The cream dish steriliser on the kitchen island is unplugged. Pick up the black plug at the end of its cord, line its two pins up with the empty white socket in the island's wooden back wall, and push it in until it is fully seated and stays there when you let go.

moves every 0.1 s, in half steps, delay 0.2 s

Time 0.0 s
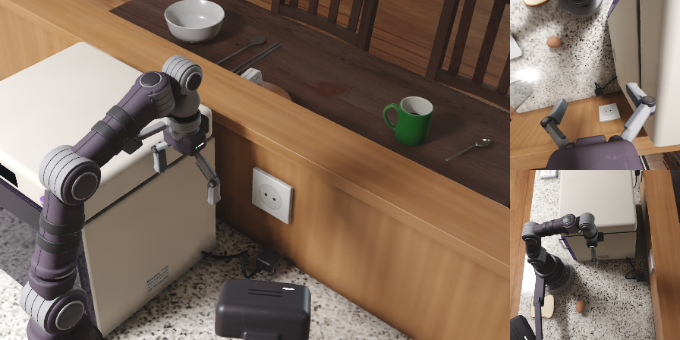C540 R486685455500600500423500564092e455652421

hold
R506508505
R517520517502500498500
R531538529504498498500
R544554542508498495464
R552568550509496493500
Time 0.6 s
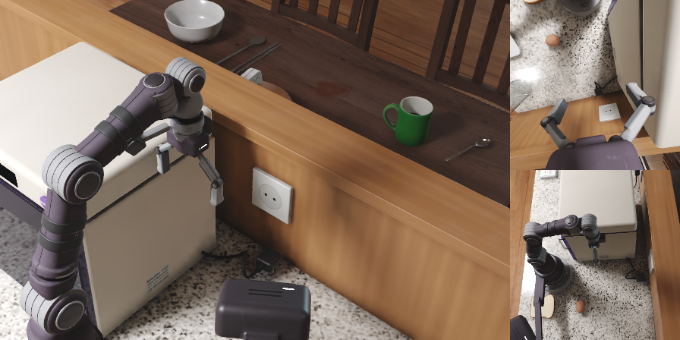C540 R487687456501600501423500564092e455652422

R559580555509496491500
R561588555509496491500
R563594555511496491500
R561596551511496491500
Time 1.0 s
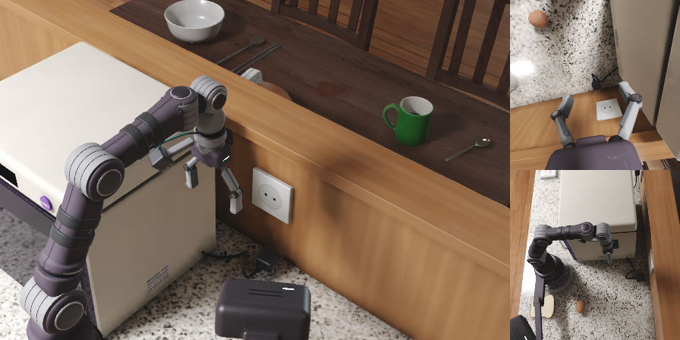C540 R496698465504600505421500562070e461655427

R558600549511496491500
R556602545511496491500
R554606542511496491500
R547600536511496491500
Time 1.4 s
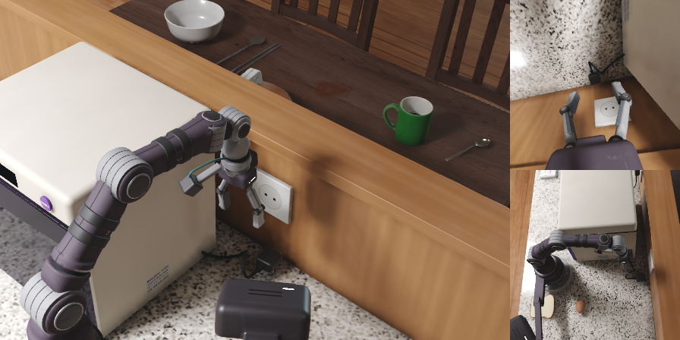C540 R507715474508599511420500560056e468662434

R539592531509496493500
R530576524507498493500
R520560518506498496500
R513542511506498496500
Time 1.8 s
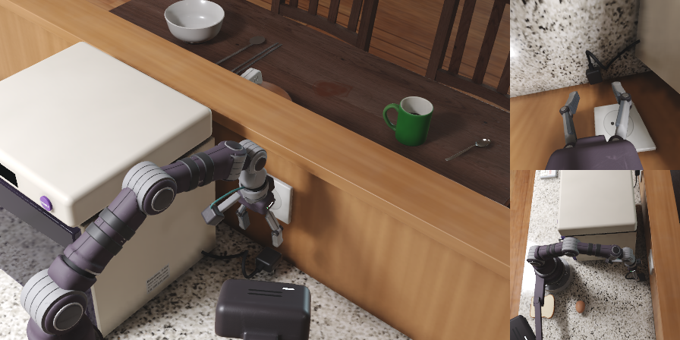C540 R514732480512598517419500558056e475672439

R507526507
R504514504
hold
hold
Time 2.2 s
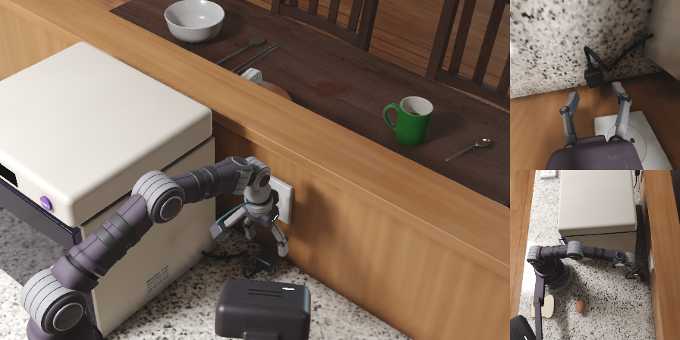C540 R517739482514597520418500557056e477678441

hold
R500510502
R502522504498502502500
R504536506496502502500
R504542506
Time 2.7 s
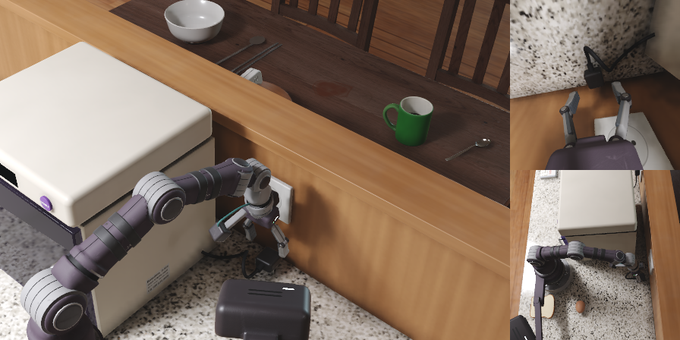C540 R517740482514597520418500557056e478679441

R504542506
R502538504
R502530504
R500520502
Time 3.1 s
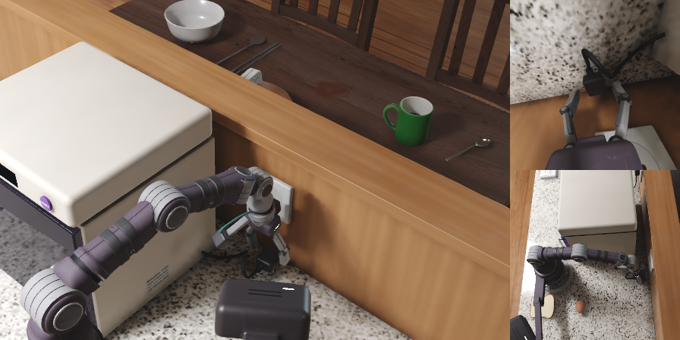C540 R517747483513597518419500558056e479685443

hold
R500504500
hold
R500500500500500500460
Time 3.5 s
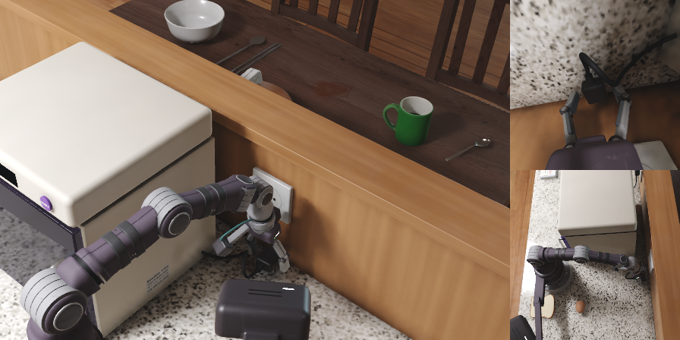C540 R518751483513597518419500558056e479688443

R500500500500500500460
R500500500500500500460
R500500500500500500460
R500500500500500500460
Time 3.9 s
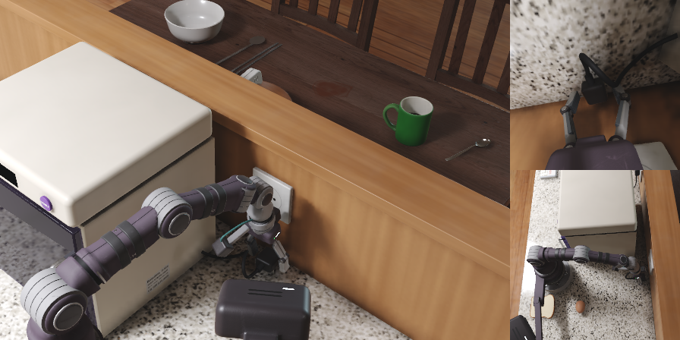C540 R518751483513597518419500558052e479688443

R500500500500500500460
hold
hold
hold
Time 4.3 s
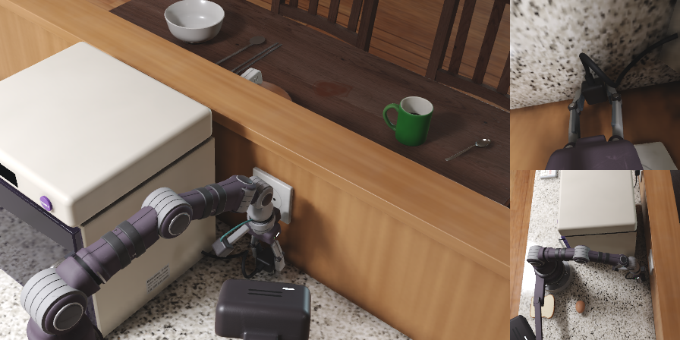C540 R518751483513597518419500558035e479688443

hold
R500484498514498501500
R498468496528496500500
R494454495548492496500
R487452493561488491500
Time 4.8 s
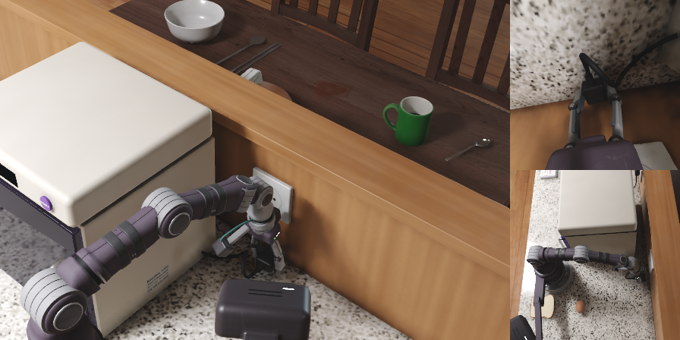C540 R518750483513597520419499558035e480687443

R481454494573484486500
R477454492579480481500
R473456494580480475500
R473456494579482467500
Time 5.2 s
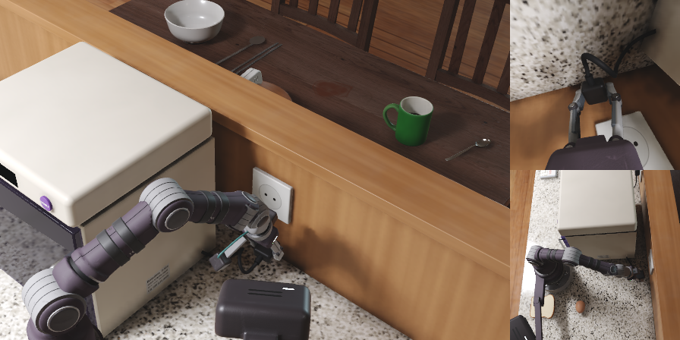C540 R516743482515585551415485550035e481674433

R474458496575490457500
R474458500572500450500
R478462504566516446500
R482468506560530447500e542620470
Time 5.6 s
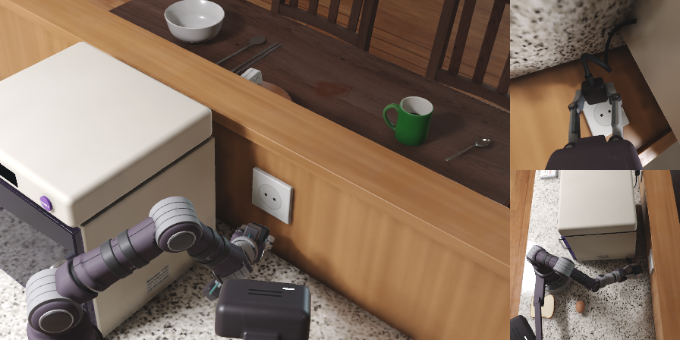C540 R511735481519549585407482532035e486675423

R488476505552540453500e529646469
R492482505545544462500e511662465
R498484504538540471500e489654469
R500488504530534477500e474632476
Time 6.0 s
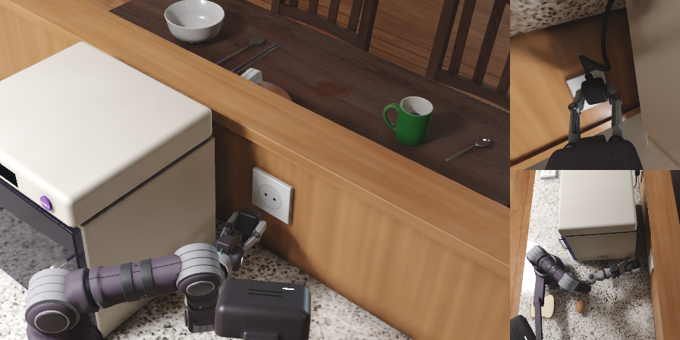C540 R508730482540507591409498540035e492692417

R502492504523526484500e471598488
R500496504517518490500e472568496
R500498502510510495500e480542500
R500498502506506497500e488526497
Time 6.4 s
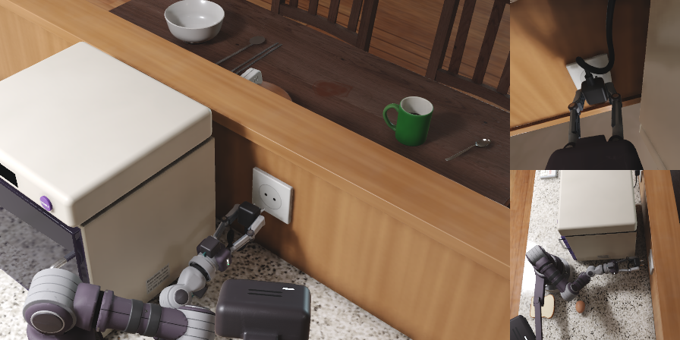C540 R508728483558483579420501559035e490715413

hold
hold
hold
hold
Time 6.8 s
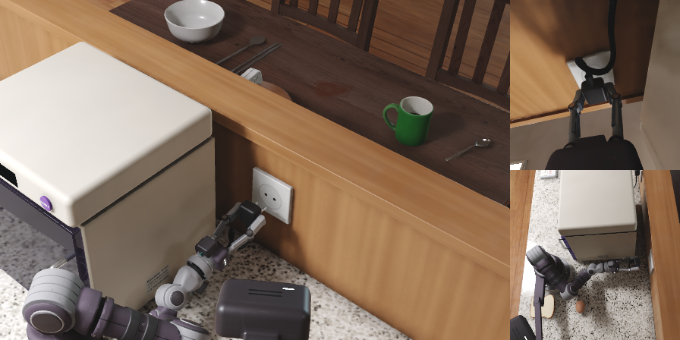C540 R508727483562478575423500564035e487721413

R502498504
R507496507
R509494509e502498498
R509494509498498500500
R509496509
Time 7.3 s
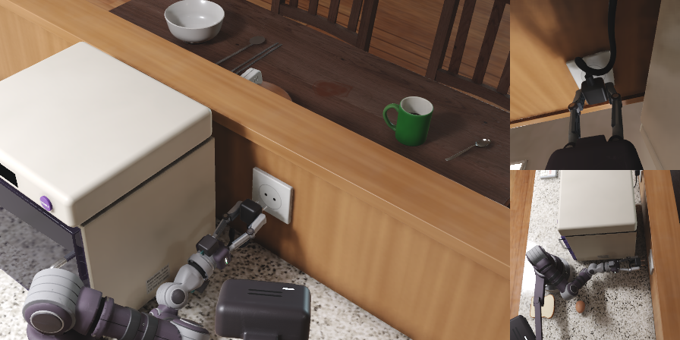C540 R509727484562478575423500564035e487721413

R509498509
R509498511500500502500
R509498511
R511498511
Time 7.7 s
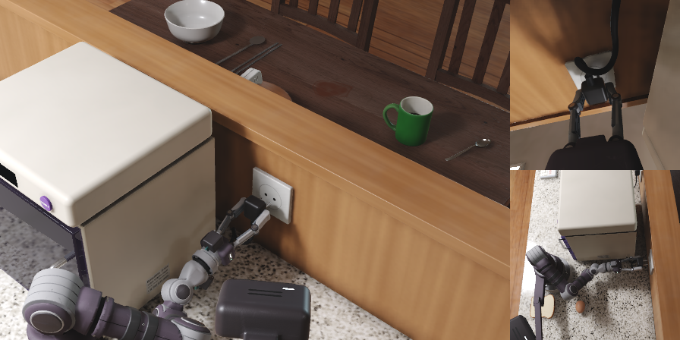C540 R510727485561479576422501563035e488720413

R511500511
R509500511
R509500511
R509500511
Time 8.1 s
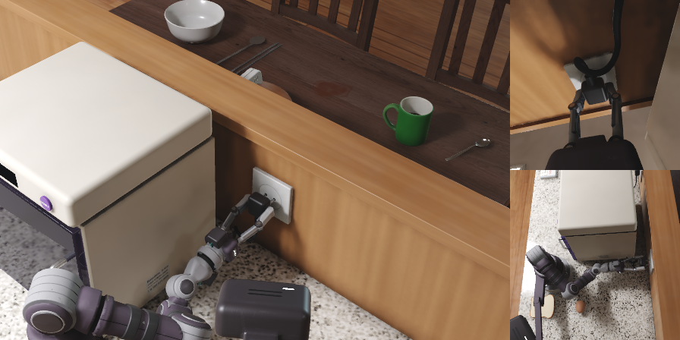C540 R512726487562479576422500563035e488720414

R509502513
R509502513
R509502513
R509502513
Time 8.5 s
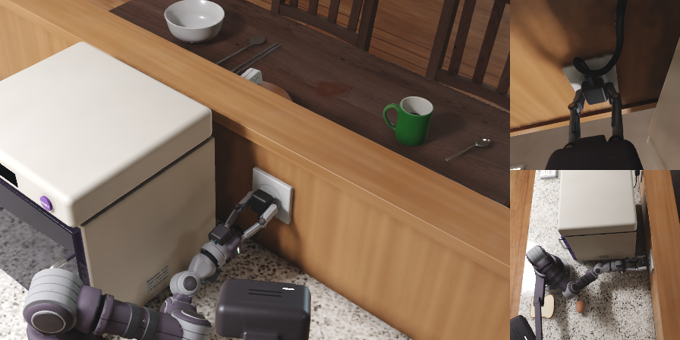C540 R513726489562479576422500563035e488720415

R509502513
R511502515
R511502515e503488516
R509500513e503486516
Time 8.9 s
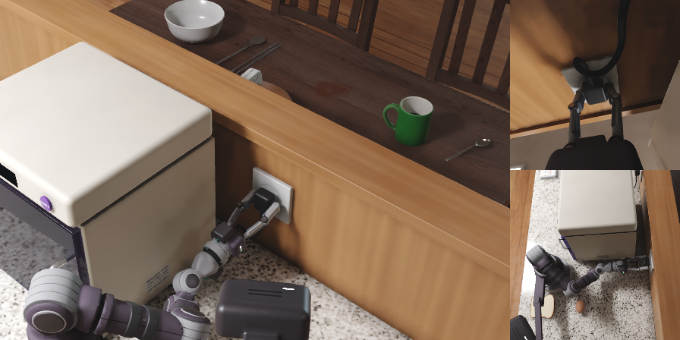C540 R514726490562478575423499563035e488720417

hold
hold
hold
R505500508
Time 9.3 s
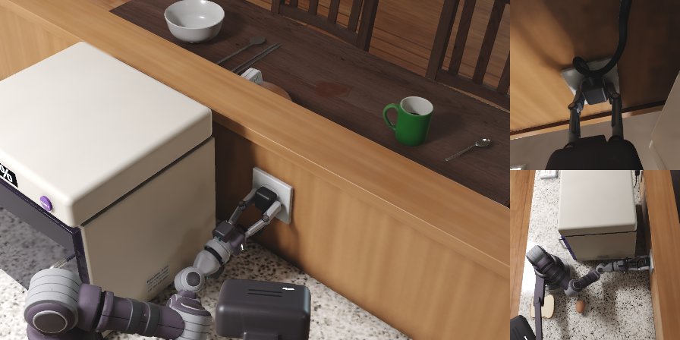C540 R515726491562478575423499563035e488718418

R502500504
R500500500
R498500498
hold
hold
hold
R500500500500500500500
hold
hold
hold
R500500500500500500525
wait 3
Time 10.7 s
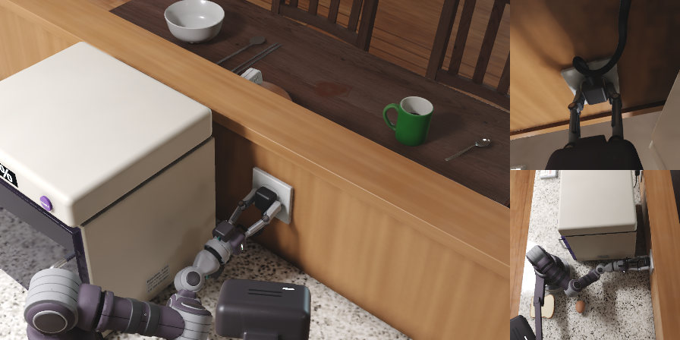C540 R515726491562479575423499563035e488718418

hold
hold
hold
R496500494498500500500
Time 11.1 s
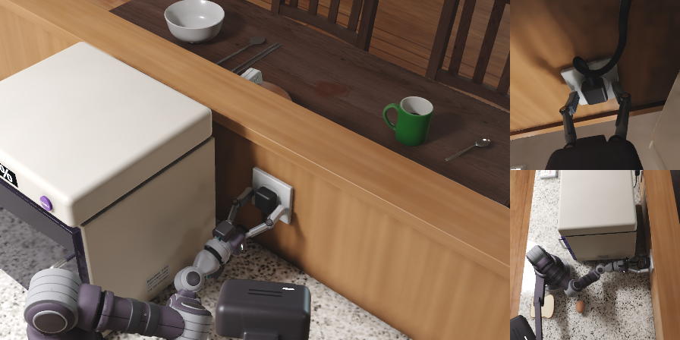C540 R515726491562479575423499563060e488718418

R489500487496500500500
R478498474492500505500
R469496463489500509500
R464490455481500516500
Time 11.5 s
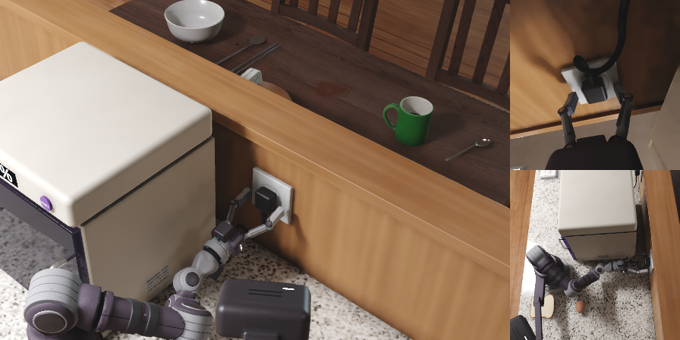C540 R514726490562479576423500563060e488718417

R460486451474500520500
R462484453472500522500
R467488461476498520500
R478490472483500513500
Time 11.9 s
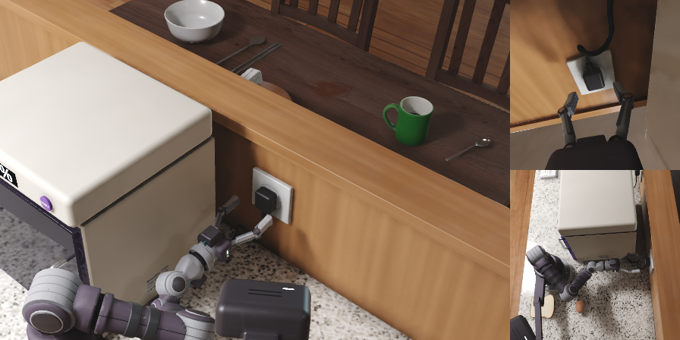C540 R508725483563492577423500563060e490714411

R487494483489500509500
hold
hold
hold
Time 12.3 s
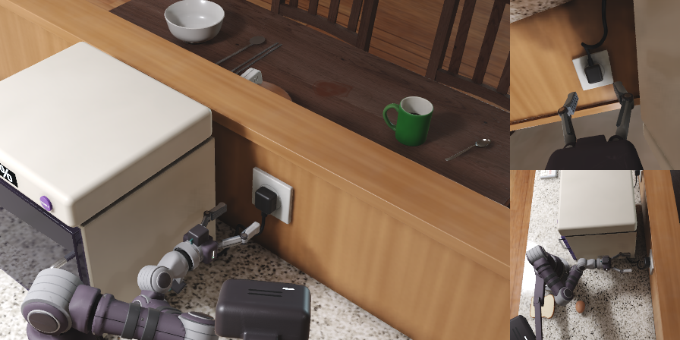C540 R504723477563507577423500563060e492709407

hold
hold
hold
hold
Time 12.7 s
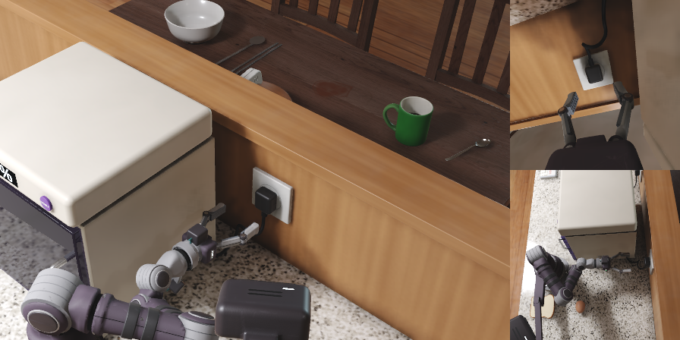C540 R503723477563509577423500563060e492709406

hold
hold
hold
hold
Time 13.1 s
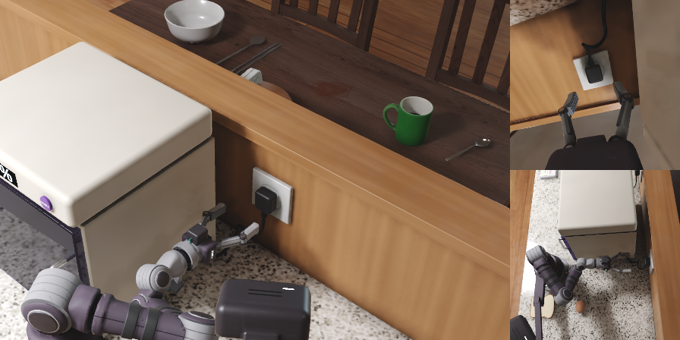C540 R503723477563508577422500563060e492709406

done
